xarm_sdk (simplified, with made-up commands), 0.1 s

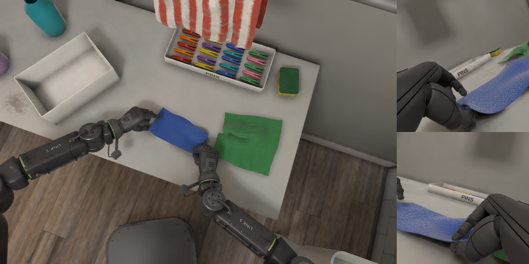R 450 -277 21, 59 31 -74, 78 -44 44, 0, tips 11 22 104, 16 31 101, 5 38 53, -9 36 47, -18 35 43. L 551 -150 21, 4 -64 -77, -52 64 -56, 14, tips 13 -21 104, 13 -59 105, 5 -37 62, -9 -33 56, -18 -32 50. Camera 269 -253 970, 24 -4 -97, -13 -99 1
right.set_servo_cartesian([450.3, -277.0, 21.4, 149.3, -30.1, 77.1])
right.set_gripper_position(0)
right.move_thumb(10.9, 22.3, 103.8)
right.move_index(16.2, 30.7, 100.7)
right.move_middle(5.3, 37.8, 53.0)
right.move_ring(-8.6, 36.3, 47.1)
right.move_little(-18.2, 34.9, 42.6)
left.set_servo_cartesian([550.9, -149.6, 21.2, -143.9, -18.1, -153.6])
left.set_gripper_position(150)
left.move_thumb(13.1, -21.2, 104.1)
left.move_index(13.1, -59.4, 105.2)
left.move_middle(5.1, -36.6, 62.1)
left.move_ring(-8.5, -33.5, 55.9)
left.move_little(-18.2, -32.5, 49.7)

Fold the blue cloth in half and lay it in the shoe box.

right.set_servo_cartesian([450.3, -276.7, 21.4, 149.2, -30.1, 77.1])
right.move_thumb(14.3, 39.1, 98.8)
right.move_index(18.1, 22.1, 95.7)
right.move_middle(5.3, 37.8, 52.9)
right.move_ring(-8.8, 36.5, 47.0)
right.move_little(-17.9, 34.9, 42.6)
left.set_servo_cartesian([547.2, -126.1, 22.9, -144.0, -18.1, -153.6])
left.set_gripper_position(200)
left.move_thumb(12.4, -16.2, 104.2)
left.move_index(13.1, -60.2, 105.1)
left.move_middle(5.0, -36.9, 62.0)
left.move_ring(-8.6, -33.5, 55.9)
left.move_little(-18.0, -32.4, 49.7)
